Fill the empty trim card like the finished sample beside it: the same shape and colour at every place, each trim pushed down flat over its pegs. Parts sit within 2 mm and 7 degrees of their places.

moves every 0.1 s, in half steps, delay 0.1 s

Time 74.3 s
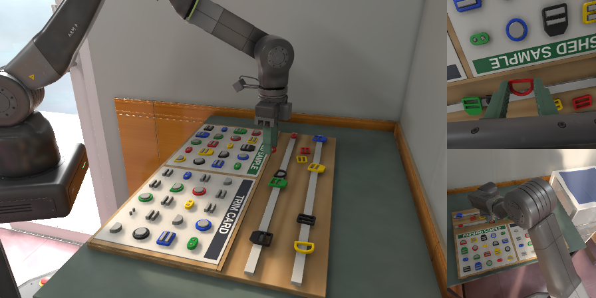C525 R525597448500600500541500591033e454482457

R406502419500488502500
R409506423500488500500
R426514437498492500500
R447522454498494502500
R474516478
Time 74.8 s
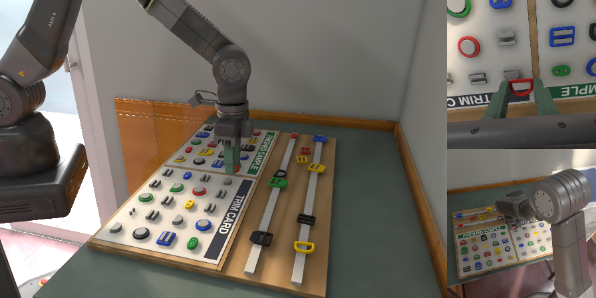C525 R502600427500600500532500595033e443472446

hold
hold
hold
R498498500
R498502500
R498508500
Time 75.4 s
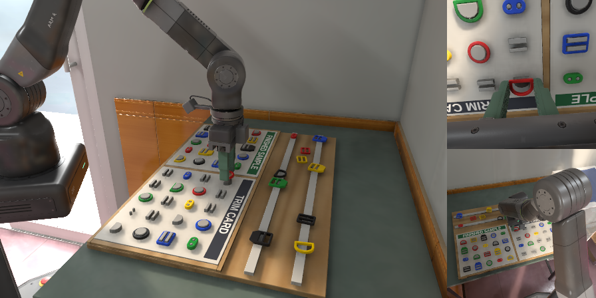C525 R500601426499600500531501595033e443472444

R498514500
R500514500
R498512502
R498514502
R498514500
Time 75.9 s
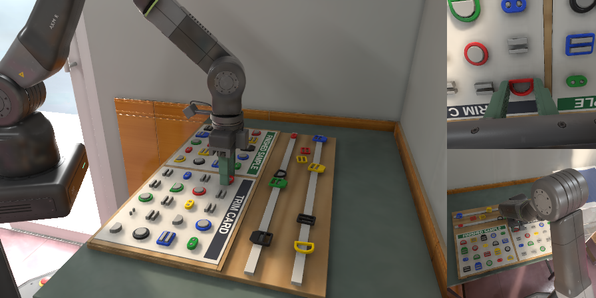C525 R500604426499600500531500595033e445474444

hold
hold
R498500500500498500510
R498498500500498498509
hold
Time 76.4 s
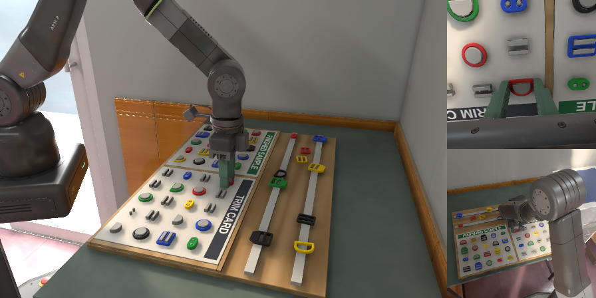C525 R500606426499600500530501595033e446475444

hold
hold
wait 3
R498486502
R502472504500500500503
R519464513500498500500
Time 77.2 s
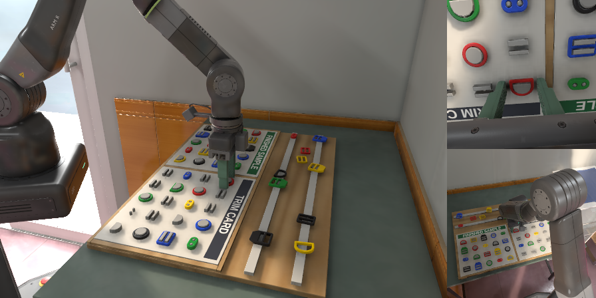C525 R500605426500600500530500595042e445474444

R544464525500496500500
R575474544500492500500
R598486559500488500503
R607494568500488500500
R609498568500488500500
